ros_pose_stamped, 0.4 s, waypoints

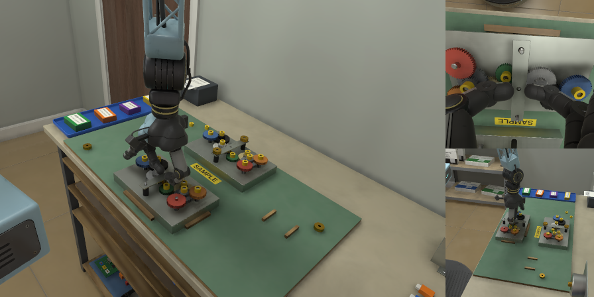R 548 44 70, 0 0 -100, 17 99 0, 14, tips 0 -21 158, 30 121 161, 0 17 160, -30 122 160. Camera 47 -420 596, 72 44 -54, 57 -82 10
pose: {position: {x: 0.5478, y: 0.0439, z: 0.0698}, orientation: {x: 0.084, y: 0.996, z: 0.000, w: 0.001}}
gripper: {position: 0.0140}
thumb: {thumb_x: 0.0000, thumb_y: -0.0206, thumb_z: 0.1579}
index: {index_x: 0.0303, index_y: 0.1207, index_z: 0.1606}
middle: {middle_x: 0.0000, middle_y: 0.0167, middle_z: 0.1603}
ring: {ring_x: -0.0303, ring_y: 0.1219, ring_z: 0.1595}

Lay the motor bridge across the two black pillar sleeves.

pose: {position: {x: 0.5484, y: 0.0440, z: 0.0695}, orientation: {x: 0.084, y: 0.996, z: 0.000, w: 0.001}}
gripper: {position: 0.0113}
thumb: {thumb_x: 0.0000, thumb_y: -0.0196, thumb_z: 0.1579}
index: {index_x: 0.0303, index_y: 0.1217, index_z: 0.1606}
middle: {middle_x: 0.0000, middle_y: 0.0157, middle_z: 0.1603}
ring: {ring_x: -0.0303, ring_y: 0.1229, ring_z: 0.1595}
